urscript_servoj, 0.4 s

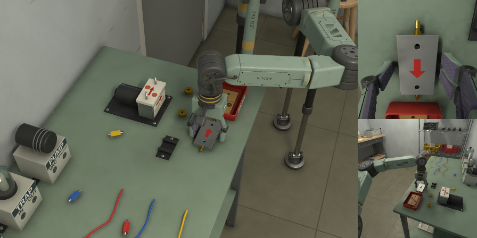R joints -11 100 82 99 79 96 -67, 623 -321 20, 0 0 -100, -38 -93 0, 72. Torso joints 588. Base. Camera 1483 -398 1057, -66 0 -75, 1 100 -2
servoj([-0.1951, 1.7402, 1.4369, 1.7217, 1.3845, 1.6784, -1.1630])
rq_move(101)
set_torso([0.588])
set_base([0.000, 0.000, 0.0000])

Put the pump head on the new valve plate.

servoj([-0.1935, 1.7395, 1.4374, 1.7176, 1.3854, 1.6791, -1.1517])
rq_move(152)
set_base([0.000, 0.000, -0.0001])
